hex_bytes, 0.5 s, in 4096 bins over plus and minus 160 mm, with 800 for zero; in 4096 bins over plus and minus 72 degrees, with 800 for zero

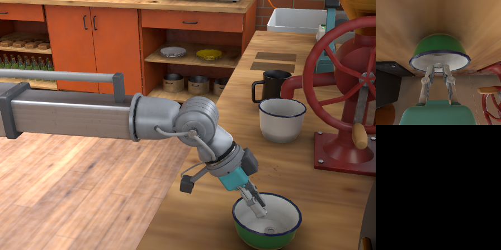R 123 454 598, 56 82 -9, 17 0 99, 16. Camera 520, 0 44 90, 100 1 0

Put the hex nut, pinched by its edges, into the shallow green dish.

9317FE9A6801802800D47
